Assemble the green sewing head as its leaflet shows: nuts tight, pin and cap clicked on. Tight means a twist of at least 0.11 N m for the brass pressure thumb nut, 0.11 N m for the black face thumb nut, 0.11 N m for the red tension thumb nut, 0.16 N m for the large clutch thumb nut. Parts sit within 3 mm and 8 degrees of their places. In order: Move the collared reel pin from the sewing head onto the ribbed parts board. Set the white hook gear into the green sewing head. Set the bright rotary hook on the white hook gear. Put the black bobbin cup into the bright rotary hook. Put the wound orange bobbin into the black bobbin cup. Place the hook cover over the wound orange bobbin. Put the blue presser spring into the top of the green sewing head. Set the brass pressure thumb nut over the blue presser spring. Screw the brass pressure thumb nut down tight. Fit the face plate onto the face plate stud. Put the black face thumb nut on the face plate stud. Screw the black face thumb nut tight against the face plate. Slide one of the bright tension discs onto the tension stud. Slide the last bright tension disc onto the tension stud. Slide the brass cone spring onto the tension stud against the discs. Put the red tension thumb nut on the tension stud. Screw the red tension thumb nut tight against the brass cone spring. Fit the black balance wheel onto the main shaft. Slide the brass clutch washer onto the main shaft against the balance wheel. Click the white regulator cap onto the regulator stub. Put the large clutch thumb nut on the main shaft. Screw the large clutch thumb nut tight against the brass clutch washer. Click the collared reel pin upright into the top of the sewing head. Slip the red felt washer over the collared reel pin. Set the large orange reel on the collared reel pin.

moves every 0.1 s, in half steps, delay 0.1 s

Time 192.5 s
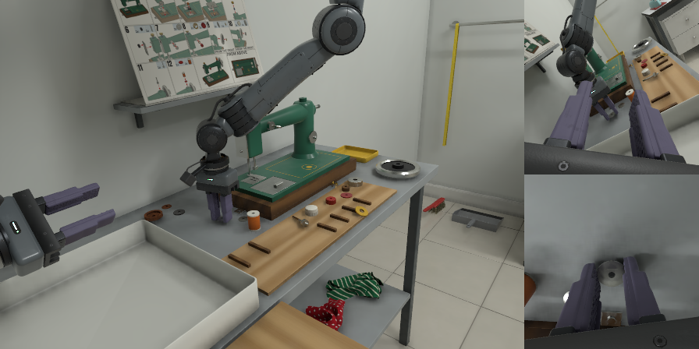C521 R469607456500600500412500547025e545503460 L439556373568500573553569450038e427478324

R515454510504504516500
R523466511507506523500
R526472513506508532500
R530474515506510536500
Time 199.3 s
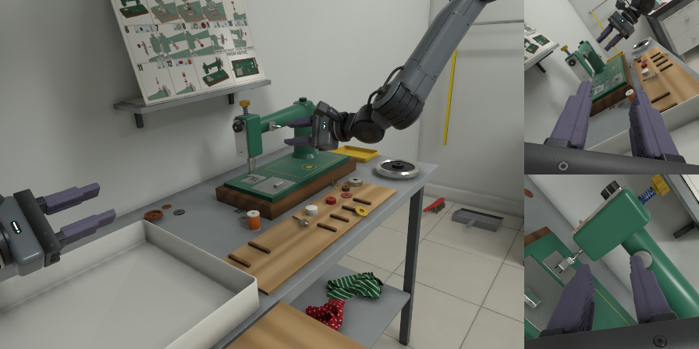C521 R515563474419525553511418556036e612483451 L439556373568500573553569450038e427478324

R501504439480480480500e531472541
R497508442480480480500e521480542
R492512449479480478500
R487516455479482478500
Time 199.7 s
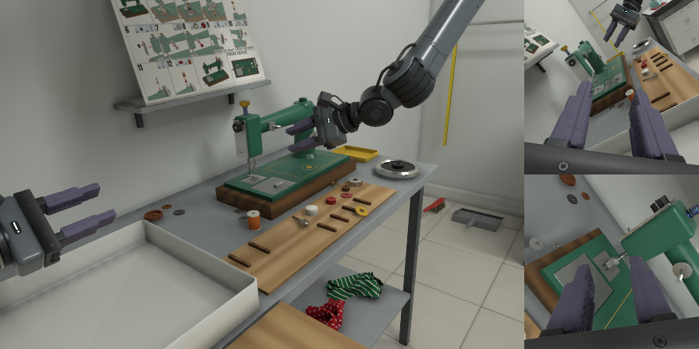C521 R514565462418546534488428569036e618478459 L439556373568500573553569450038e427478324

R484520462479484478500
R481524472483490474500
R478526482486498467500
R472530487488500467500
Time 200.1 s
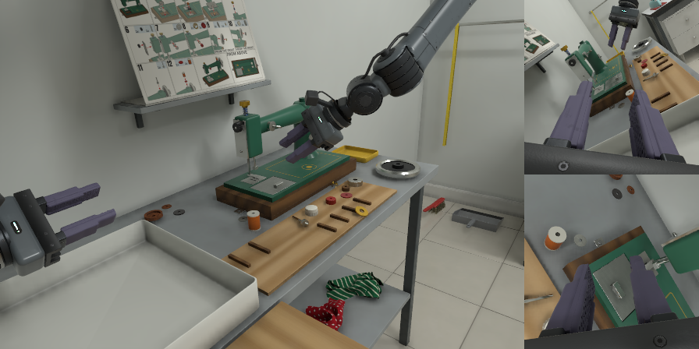C521 R510570455428566522470442576036e616479462 L439556373568500573553569450038e427478324

R467534494488500467500
R464538500490502465500
R460540505490502465500
R458542505488500465500e437544497
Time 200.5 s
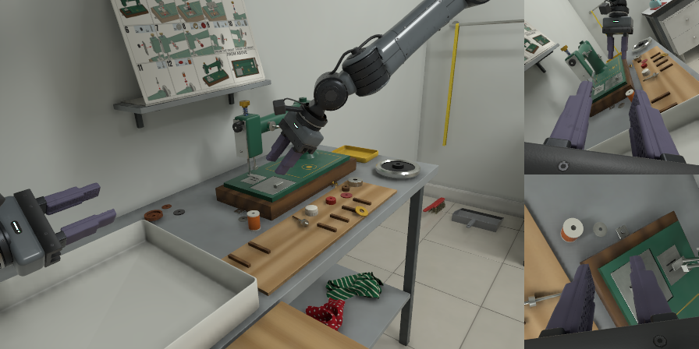C521 R502579454447584516458458580036e607488459 L439556373568500573553569450038e427478324

R458542507488500465500e429544498
R459540509490502465500e424544490
R458540505490502467500e420540483
R458540505488502467500e411536480
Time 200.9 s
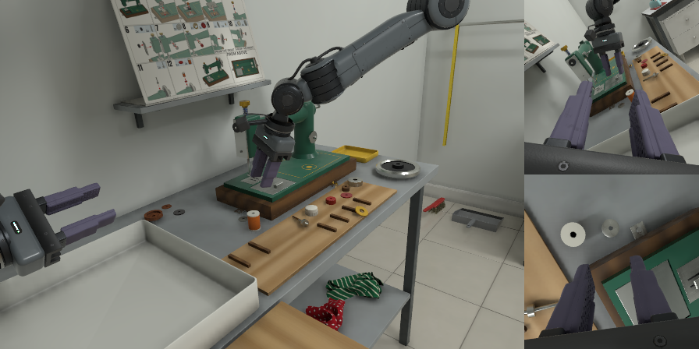C521 R494587456468594510450474583036e594495458 L439556373568500573553569450038e427478324

R460538507488502465500
R466534506490502465500
R472532503490500467500
R478540501494500479500
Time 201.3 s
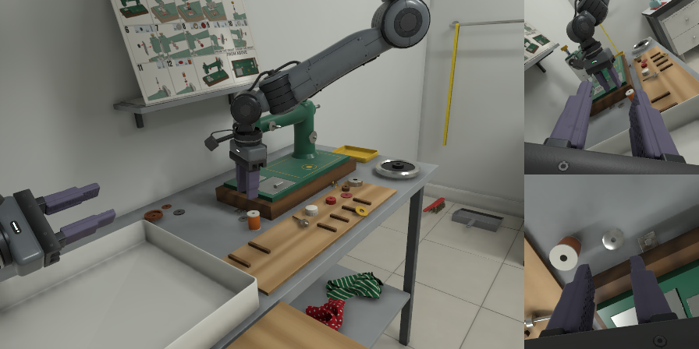C521 R485596457497600501447497585036e569503453 L439556373568500573553569450038e427478324

R482548502
R492534501
hold
hold
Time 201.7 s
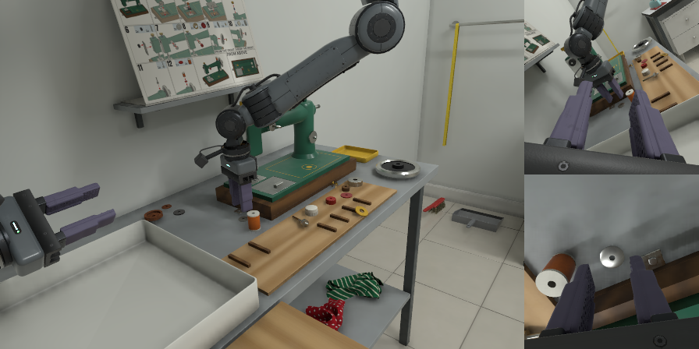C521 R482603457500600500447500585036e561504452 L439556373568500573553569450038e427478324

hold
R500520502
R500538502
R500538500498498500500
R500530500
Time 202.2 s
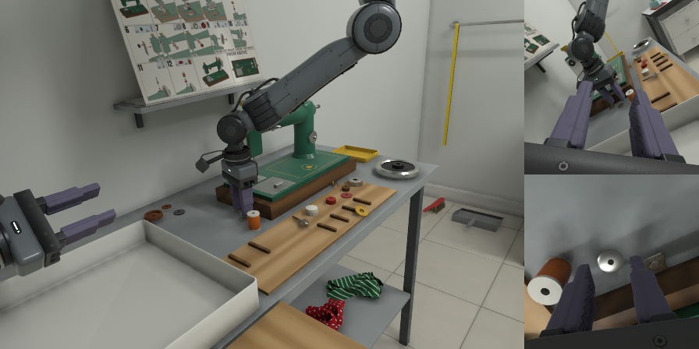C521 R482608457500600500447500585036e557504452 L439556373568500573553569450038e427478324

R500520502
R500510500
hold
hold
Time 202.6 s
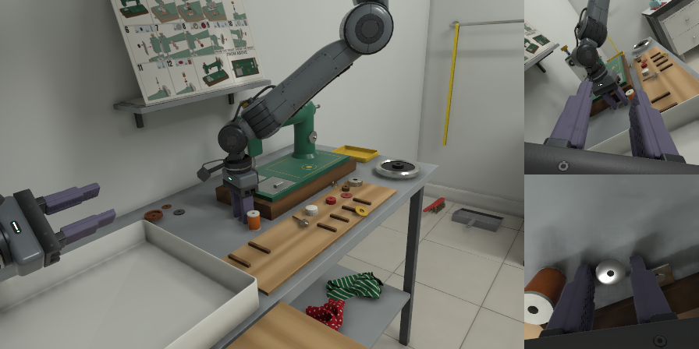C521 R482612457500600500447500585036e555504452 L439556373568500573553569450038e427478324

R500502500500500500495
hold
hold
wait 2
R502502498500500500495
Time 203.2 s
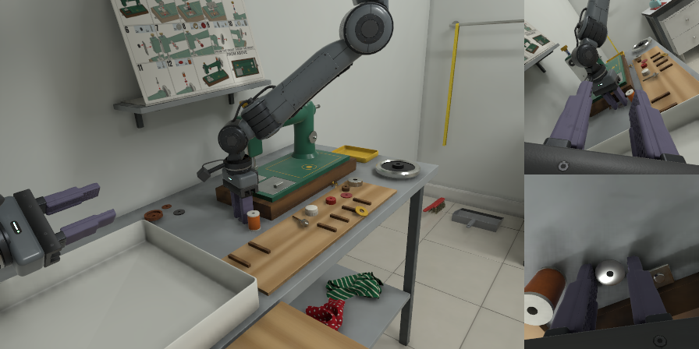C521 R482612458500600500447500585031e555504452 L439556373568500573553569450038e427478324

hold
R502502498500500500495
hold
R500502498500500500495
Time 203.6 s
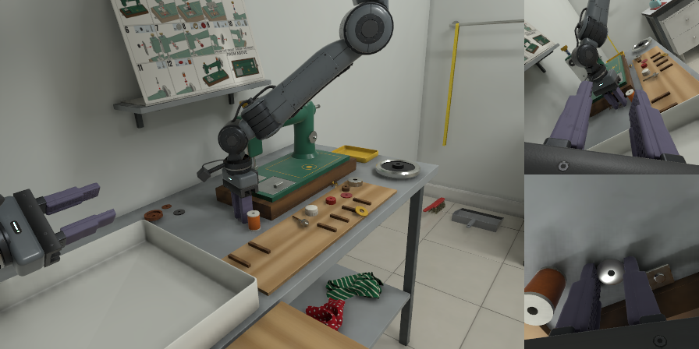C521 R482612457500600500447500585025e556504452 L439556373568500573553569450038e427478324

R500498498
R500476498e519502506
R502452500
R504442504501500506500
R502442504502500514500
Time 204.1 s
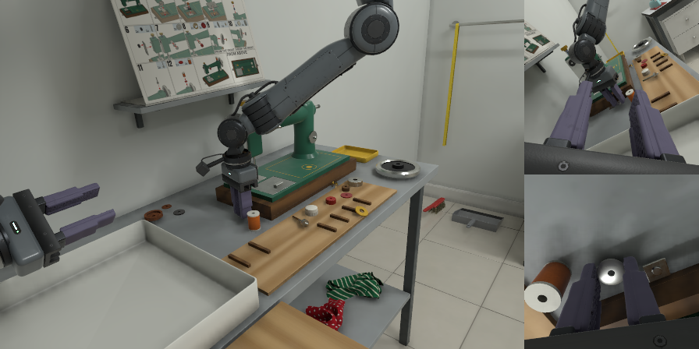C521 R482605457499600500447499585025e563504453 L439556373568500573553569450038e427478324

R502448504505500524500
R502452504508500531500e576486511
R504450504508498533500e576482517
R505446506508498535500e574480516
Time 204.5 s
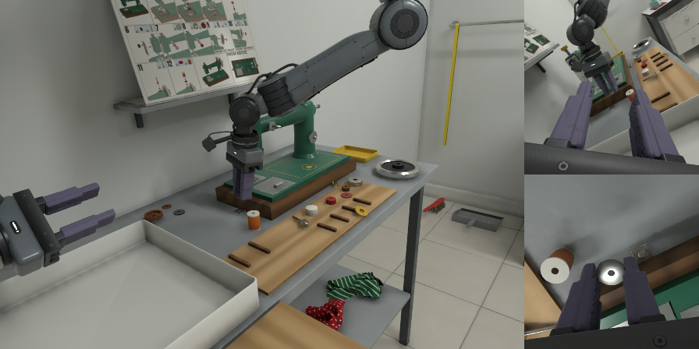C521 R483593458480598504448486584025e579501454 L439556373568500573553569450038e427478324

R502446504508498535500e572476512
R504446504508500535500e566474513
R509448505508500535500e564472513
R511452509508498535500e560470513
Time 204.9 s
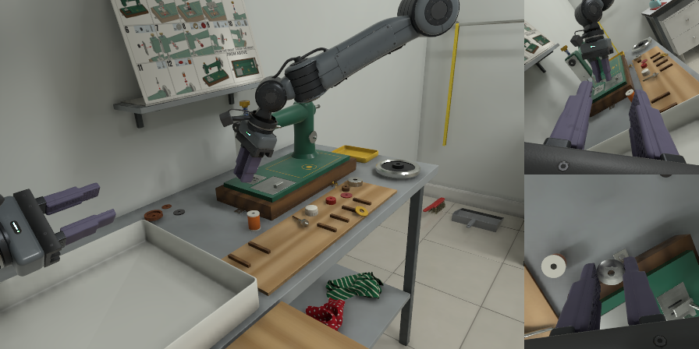C521 R484581459455589509454468582025e594495457 L439556373568500573553569450038e427478324

R515456510508498535500e556468514
R517460512508500535500e552468512
R522466516512504531500e545472505
R526470519515508528500
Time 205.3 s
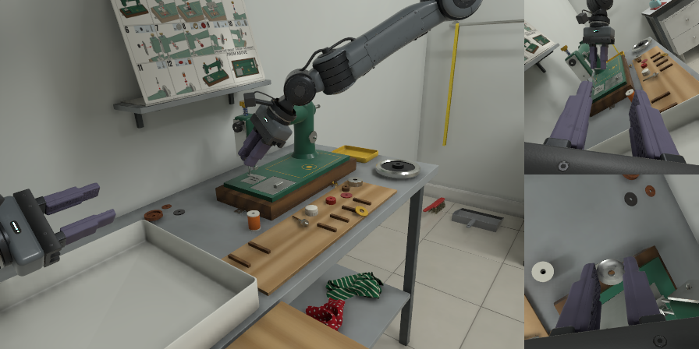C521 R488571461433573514464451580025e605488460 L439556373568500573553569450038e427478324

R529474521519510526500
R533480524523514524500
R537486526523518524500
R539488528523518524500
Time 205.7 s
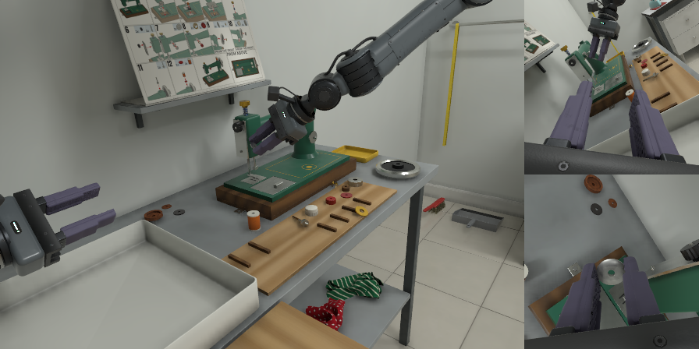C521 R495566467423555531482434573025e611484455 L439556373568500573553569450038e427478324

R544492529523516522500
R546494531523516522500
R548496531523518522500
R550496533523518522500
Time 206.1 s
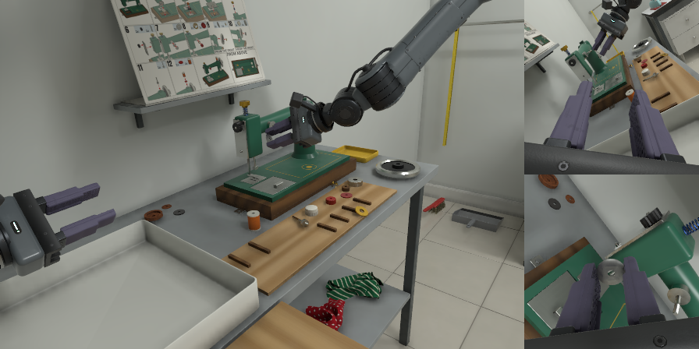C521 R505564473420535549503421562025e611484447 L439556373568500573553569450038e427478324

R550496531523516524500
R548496531523516524500e470516463
R541494527523518522500e459522458
R533494524520518520500e451524457
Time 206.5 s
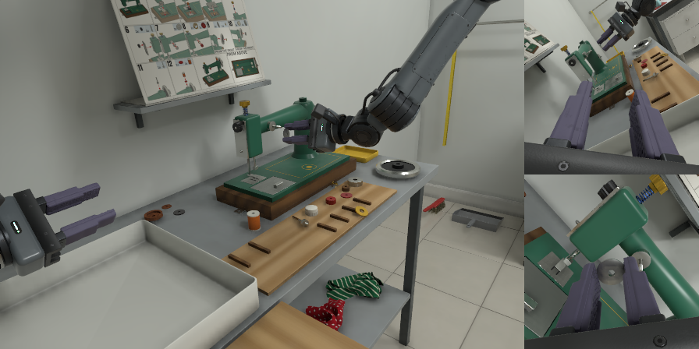C521 R516563480423511563524414545025e605487439 L439556373568500573553569450038e427478324

R515496526514510513500e463518478
R497498530
R495500525
hold
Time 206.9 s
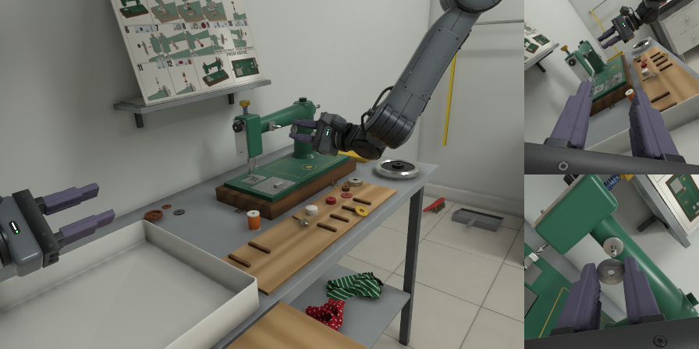C521 R519562486427500568534413536025e600489437 L439556373568500573553569450038e427478324

hold
hold
R486500516500502502500
R471500529
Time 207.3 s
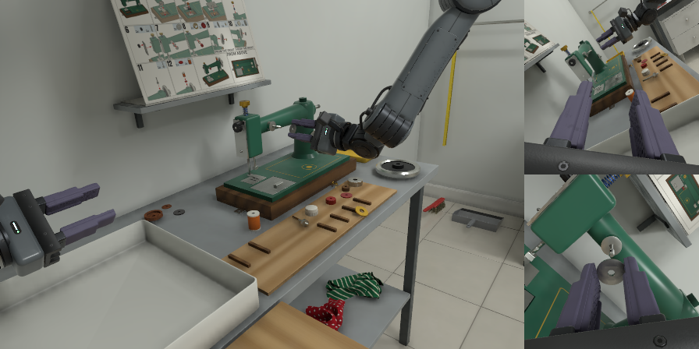C521 R518563487427500568534413537025e599490437 L439556373568500573553569450038e427478324

R465500530
R473500525
R482502518
R487500514
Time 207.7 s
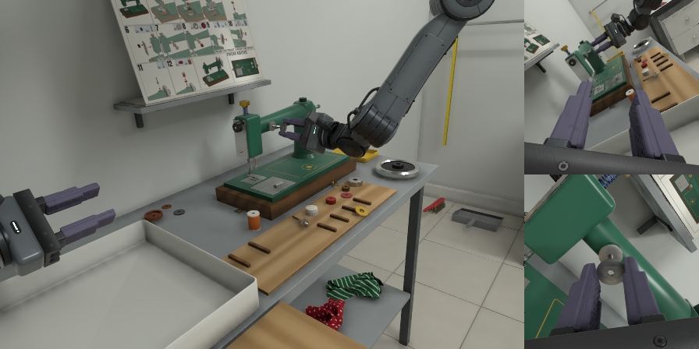C521 R512563492427499569535413536025e597492440 L439556373568500573553569450038e427478324

R493500507
hold
hold
hold
